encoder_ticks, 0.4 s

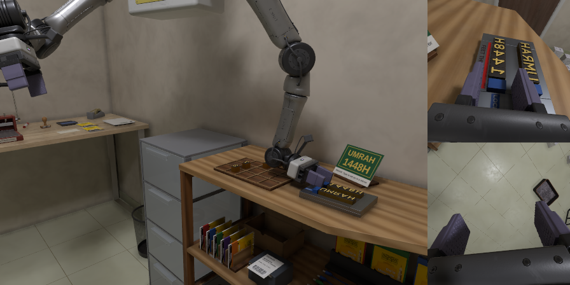R joints 46 21 -59 90 -120 82 -80, 517 -33 1203, 0 35 -94, 72 65 24, 94. L joints -24 33 -55 51 -41 -89 -6, -36 540 905, 21 96 -21, 98 -21 0, 43. Torso joints 717. Camera 889 738 1260, -81 -53 -26, -55 84 0
2566,2285,1378,3073,686,2984,1142,94,1778,2418,1423,2632,1582,1037,1981,43,717

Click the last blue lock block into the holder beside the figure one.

2566,2284,1378,3073,686,2984,1142,94,1759,2443,1428,2689,1586,1014,1966,83,717
